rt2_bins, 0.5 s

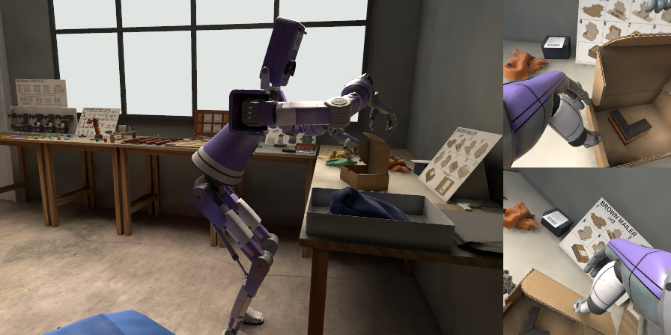R 588 113 1051, 0 0 -100, 96 28 0, 52, tips 15 13 124, 21 81 125, 4 80 125, -12 81 122. L 498 209 902, 15 -54 -83, -93 -36 7, 50, tips 15 -14 124, 23 -79 126, 6 -80 125, -10 -41 66. Base. Camera 353 -1458 1165, -21 96 -20, 97 22 2

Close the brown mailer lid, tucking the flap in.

0 127 128 122 128 128 128 116 128 128 128 128 128 128 128 128 128 128 128 128 127 122 114 128 128 130 121 128 128 128 128 128 128 128 128 128 128 128 128 128 128 128
